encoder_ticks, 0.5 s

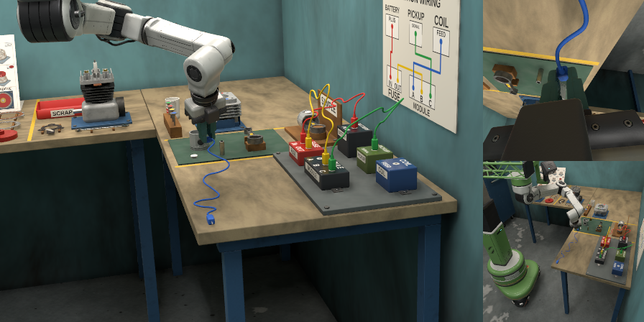R joints -64 82 107 118 -55 -97 25, 706 138 103, 12 44 -89, -98 -10 -18, 14. Torso joints 457. Base. Camera 144 -1731 631, 31 90 -30, 94 -34 -5
1317,2987,3266,3385,1428,947,2334,14,457,0,0,2048

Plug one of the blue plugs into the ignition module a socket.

1299,2909,3169,3343,1412,1019,2248,0,457,0,0,2048
